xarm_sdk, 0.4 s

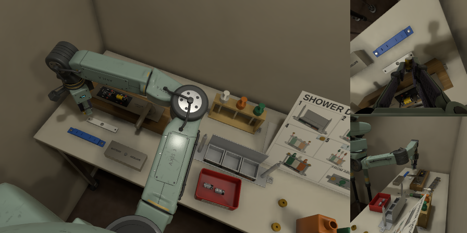R 488 433 88, -1 0 -100, 38 92 0, 16. Base. Camera 253 -38 797, 47 23 -85, 54 -84 7
arm.set_servo_cartesian([488.1, 433.0, 88.4, -179.9, -0.4, 157.4])
arm.set_gripper_position(111)
base.move(0.0, 0.0, 0.0)

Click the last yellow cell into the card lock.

arm.set_servo_cartesian([549.8, 435.2, 109.6, -180.1, -0.1, 120.3])
arm.set_gripper_position(0)
base.move(-0.1, 0.0, 0.0)
